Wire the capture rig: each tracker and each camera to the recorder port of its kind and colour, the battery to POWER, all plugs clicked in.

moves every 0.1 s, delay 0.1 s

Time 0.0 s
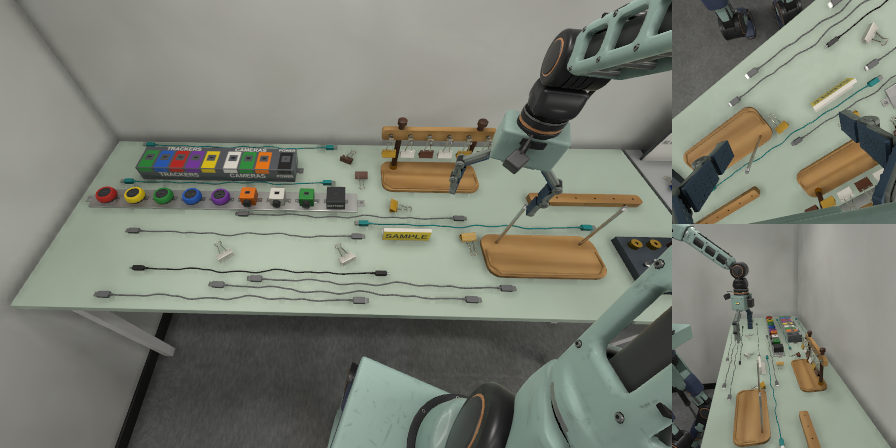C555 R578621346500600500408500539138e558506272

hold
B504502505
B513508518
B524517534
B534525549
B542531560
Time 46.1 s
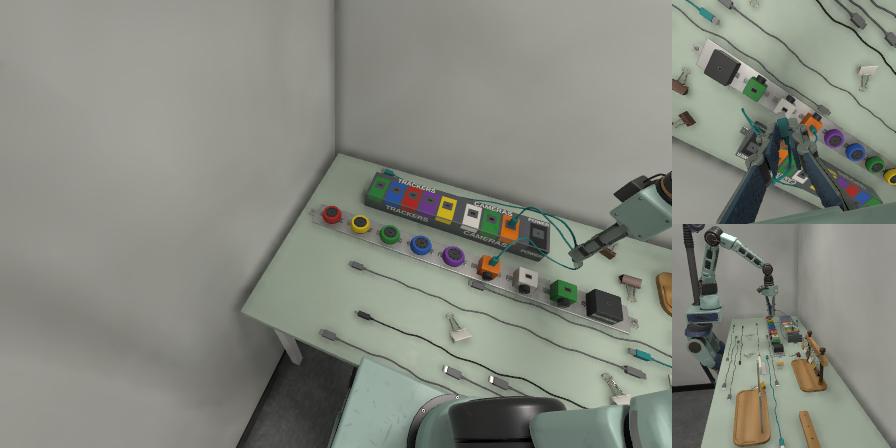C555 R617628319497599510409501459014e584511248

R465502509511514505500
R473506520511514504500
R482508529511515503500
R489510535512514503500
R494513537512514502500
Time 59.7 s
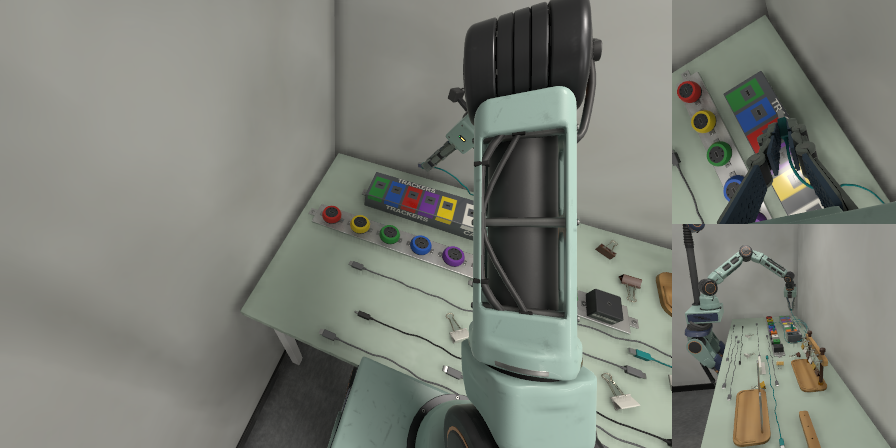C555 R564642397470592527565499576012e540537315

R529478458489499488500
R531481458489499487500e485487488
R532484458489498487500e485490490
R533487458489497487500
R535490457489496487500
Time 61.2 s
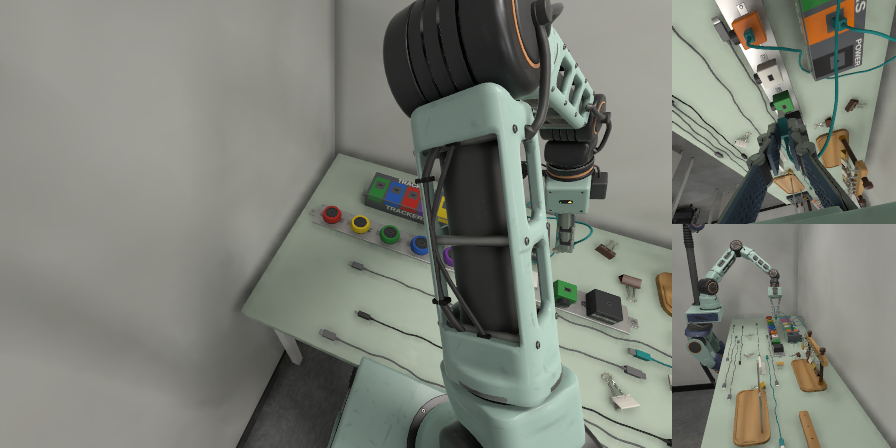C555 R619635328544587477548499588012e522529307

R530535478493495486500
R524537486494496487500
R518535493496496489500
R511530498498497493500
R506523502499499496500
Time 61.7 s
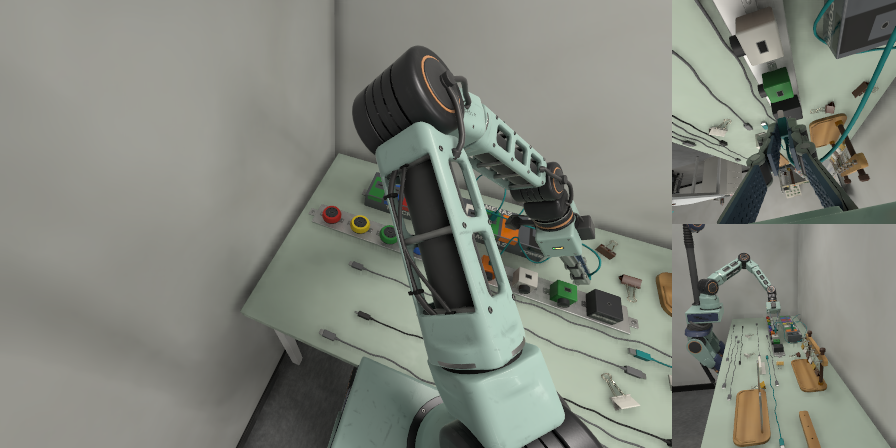C555 R632651320563572472541499591012e517550320

R503515503
R501508502
R500503501
hold
hold
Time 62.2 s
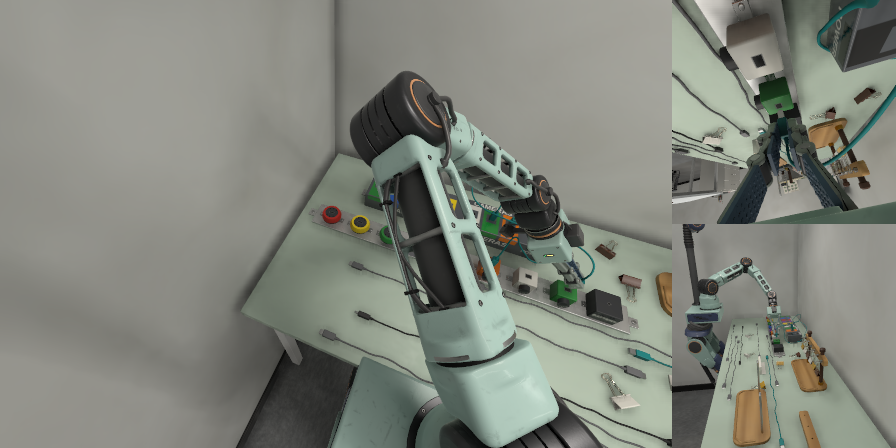C555 R634658321566570472540498591012e517559324

hold
R500502499500499500500
R501504499
R501505499
R500505500
R500505500499500500500
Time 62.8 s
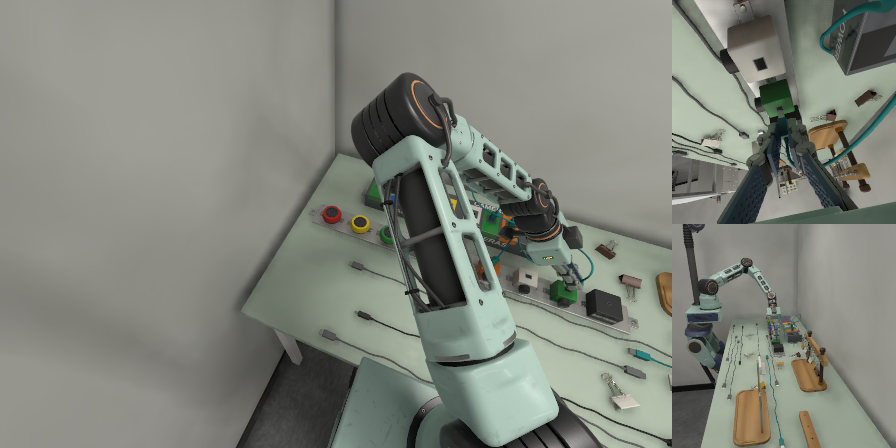C555 R634660320566570473540498592012e517559324

R500505500
R500505499
R500503499
R499502499
hold
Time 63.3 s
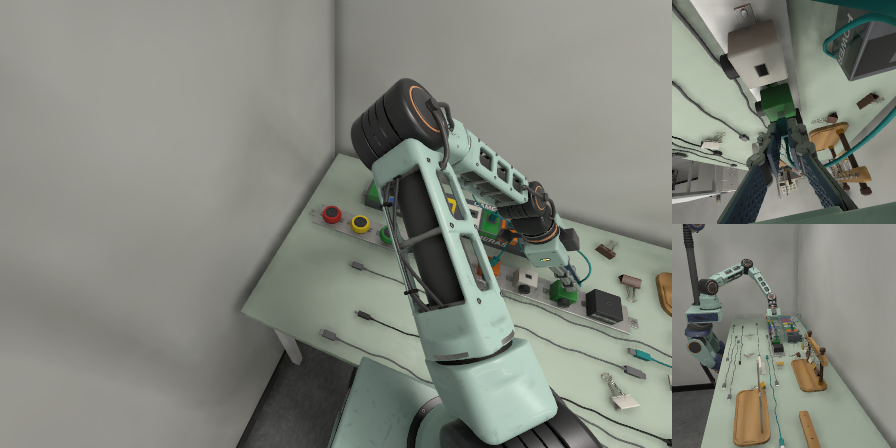C555 R634662320567569472540499592012e517561325

hold
R500502499500500501500
hold
hold
R499503499
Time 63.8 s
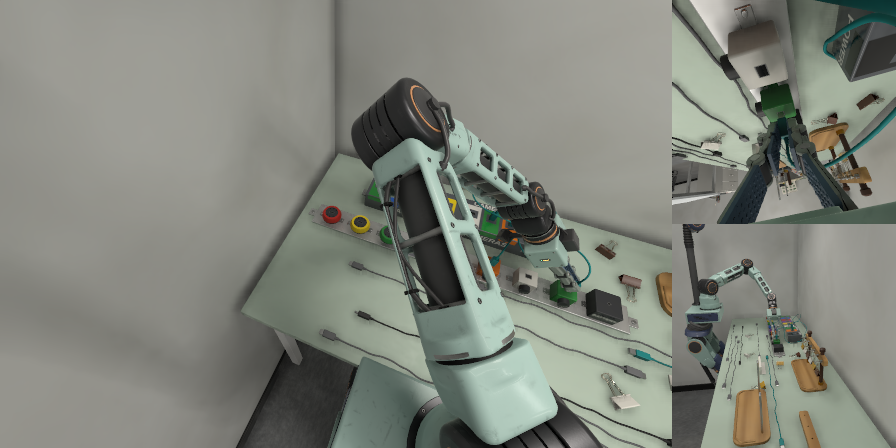C555 R634662320566570473539499592012e518561325

R499506499
R499510499
R499512498500500502500
R499514498500500503500
R499515498500501504500
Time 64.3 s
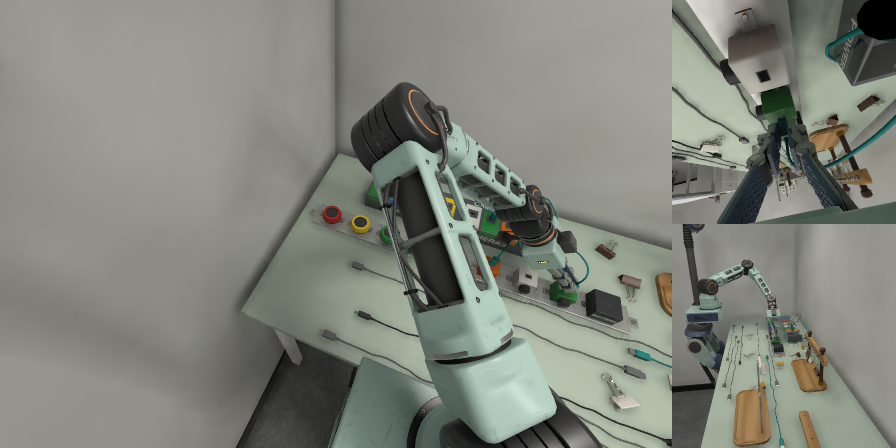C555 R634664320567569473539498592012e518563326

R499511498
R499509498500500503500
R499506499500500502500
R500503499500501501500
hold
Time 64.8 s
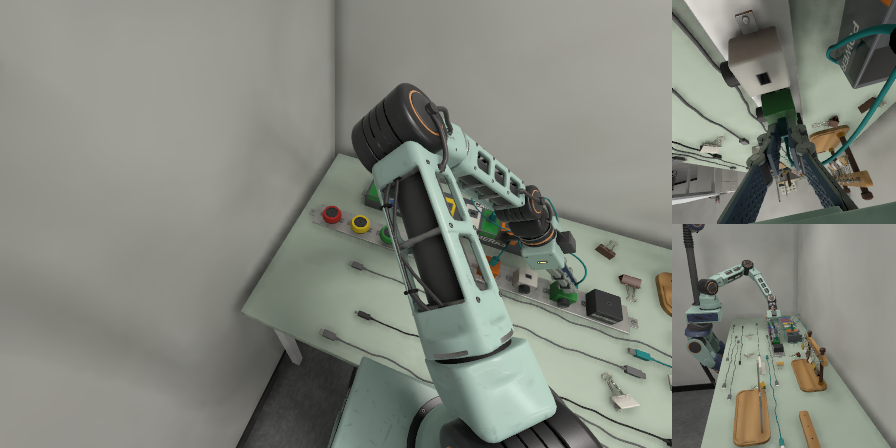C555 R634664321567569473539499592012e518563326

R500502499
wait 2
R500501500500500500500
R500500500500499500515
hold
R500499500
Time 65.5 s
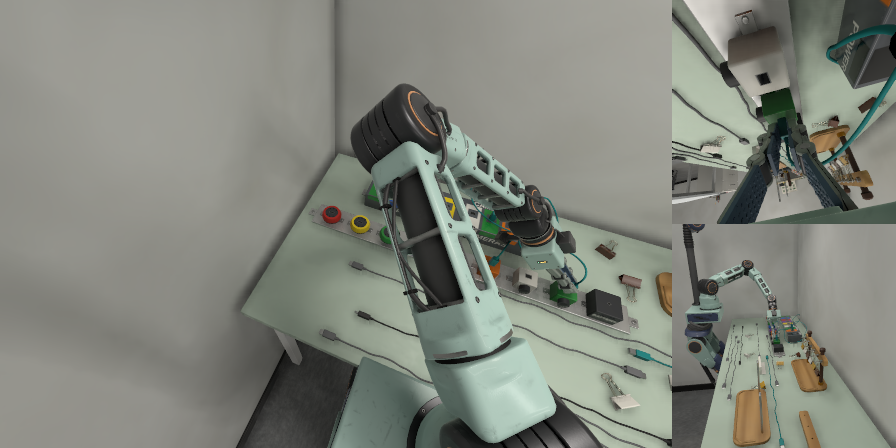C555 R634664320567569473539499592012e518563325

hold
hold
R498498500
R496495502
R491489504
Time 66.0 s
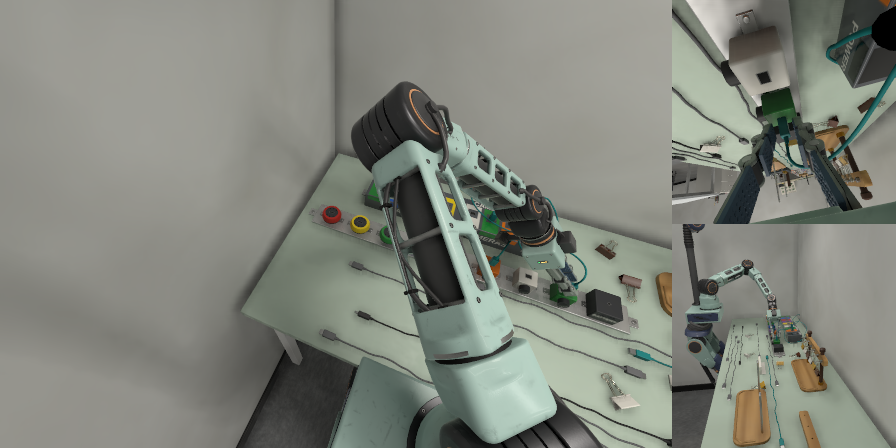C555 R633664320567569473539499592027e517562325

R487482505
R485472506
R487464505
R492459503
R497458502
